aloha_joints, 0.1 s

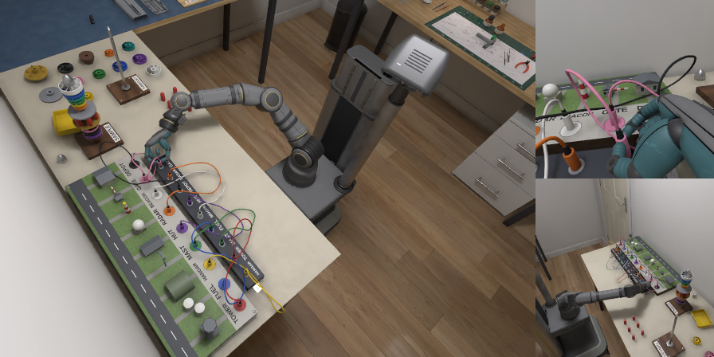R joints -102 -48 -110 65 4 52 6, 574 -214 51, 30 73 -62, 92 -39 -1, 2, tips 15 29 90, 15 48 92, 6 38 53. Torso joints 232. Base. Camera 805 411 987, -43 -33 -84, -75 65 13
[-1.781, -0.841, -1.922, 1.136, 0.065, 0.913, 0.105, 0.02, 0.015, 0.029, 0.090, 0.015, 0.048, 0.092, 0.006, 0.038, 0.053, 0.232, 0.000, 0.000, 0.000]

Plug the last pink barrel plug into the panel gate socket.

[-1.782, -0.841, -1.922, 1.135, 0.065, 0.914, 0.106, 0.00, 0.015, 0.032, 0.088, 0.016, 0.045, 0.090, 0.006, 0.037, 0.053, 0.232, 0.000, 0.000, 0.000]
